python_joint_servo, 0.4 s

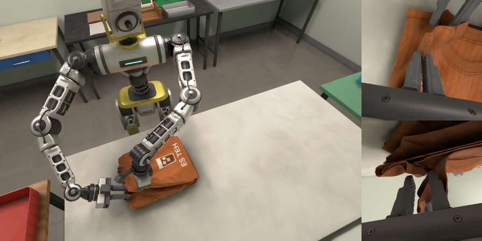R joints 58 41 -86 57 -30 58 -108, 518 -161 76, 9 88 -47, -100 9 -3, 21. L joints 76 -3 -90 54 79 -68 -22, 529 -95 124, 12 -22 -97, -98 -17 -9, 5. Torso joints 483. Base. Camera 862 19 912, -61 14 -78, 27 96 -4
right.servo_j([1.005, 0.719, -1.492, 0.999, -0.516, 1.006, -1.887])
right.gripper.move(0.021)
left.servo_j([1.330, -0.060, -1.569, 0.948, 1.378, -1.186, -0.389])
left.gripper.move(0.005)
torso.move(0.483)
base.move(0.000, 0.000, 0.000)

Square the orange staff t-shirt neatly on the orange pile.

right.servo_j([1.018, 0.733, -1.484, 0.934, -0.505, 1.082, -1.863])
left.gripper.move(0.002)
